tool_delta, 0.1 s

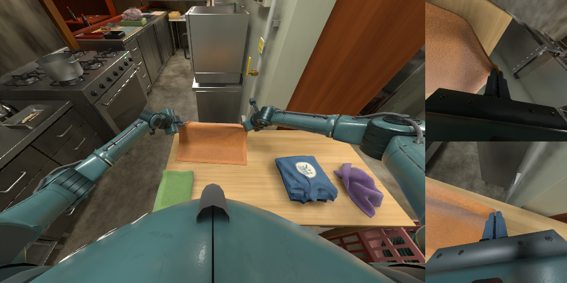R 179 493 550, -11 76 64, 86 -25 44, 2. L -159 488 549, 35 68 65, -30 -57 76, 3. Base. Head 0 49. Camera 1427, 0 75 66, 100 0 0

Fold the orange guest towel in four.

R502503517497503500498 L506504516497501502498 E500500
